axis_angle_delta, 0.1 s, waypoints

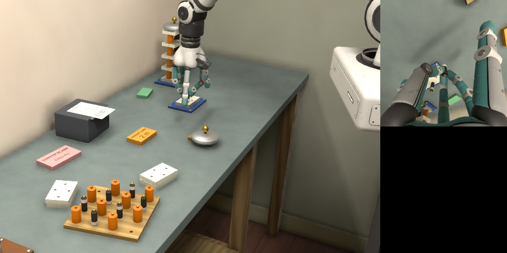R 528 -382 84, 0 1 -100, 94 -33 -1, 6, tips 0 -10 146, 100 -33 140, 7 10 147, -6 9 146, -89 -29 145. Camera 437 1116 673, 5 -90 -43, -100 -8 5

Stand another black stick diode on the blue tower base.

position: -1.0 -6.8 -0.8; rotation: -0.15 0.06 0.99 2.2; gripper: 1.4; thumb: 0.0 2.6 -2.0; index: 0.0 0.0 0.0; middle: -1.6 -2.4 -2.0; ring: 1.6 -1.9 -1.8; little: -0.1 0.0 -0.1
